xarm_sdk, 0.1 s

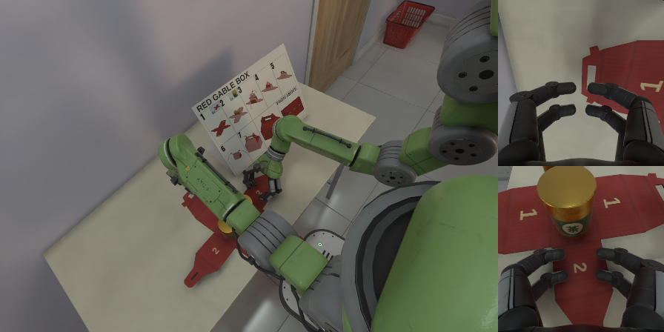R 413 -4 16, 9 63 -77, 99 -14 0, 40, tips 19 -28 131, 18 28 131, -18 29 131, -18 -28 131. L 616 113 75, 29 -1 -96, -96 1 -29, 14, tips 19 16 130, 18 -14 130, -18 -15 130, -18 15 130. Base. Camera 162 263 791, 37 -37 -85, -81 -57 -10
right.set_servo_cartesian([413.3, -3.6, 15.5, 179.9, -39.9, 81.8])
right.set_gripper_position(270)
right.move_thumb(18.5, -28.2, 130.7)
right.move_index(18.4, 27.8, 130.8)
right.move_middle(-18.4, 29.3, 130.9)
right.move_ring(-18.4, -27.9, 130.9)
left.set_servo_cartesian([616.1, 113.1, 74.6, -163.1, -0.2, -90.5])
left.set_gripper_position(95)
left.move_thumb(18.6, 15.7, 129.9)
left.move_index(18.4, -14.5, 129.8)
left.move_middle(-18.4, -14.6, 129.8)
left.move_ring(-18.4, 14.6, 129.7)
base.move(0.0, 0.0, 0.0)

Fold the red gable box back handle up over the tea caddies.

right.set_servo_cartesian([413.6, -3.6, 14.9, 179.9, -40.0, 81.8])
right.set_gripper_position(267)
right.move_thumb(18.5, -27.6, 130.6)
right.move_index(18.4, 27.9, 130.8)
right.move_middle(-18.4, 28.2, 130.9)
right.move_ring(-18.4, -27.5, 131.1)
left.set_servo_cartesian([615.8, 113.5, 77.2, -163.4, -0.2, -90.5])
left.set_gripper_position(112)
left.move_thumb(18.5, 16.3, 130.3)
left.move_index(18.4, -16.4, 130.3)
left.move_middle(-18.4, -16.5, 130.3)
left.move_ring(-18.4, 16.3, 130.1)
base.move(0.1, 0.0, 0.0)
